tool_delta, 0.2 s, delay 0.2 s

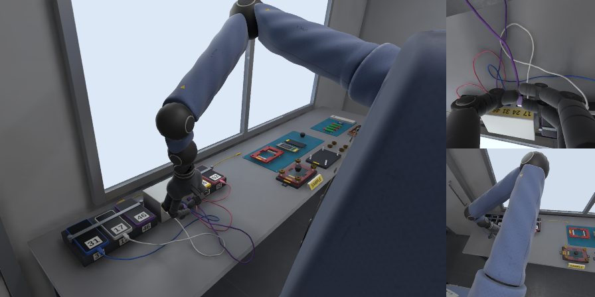R -96 584 740, -1 95 31, -78 19 -60, 2, tips 0 -15 159, 15 6 160, -15 13 161. Base. Camera 707, 2 44 90, 100 -4 0

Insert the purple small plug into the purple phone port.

R476579520499493486498t500504498i500498499m500496498
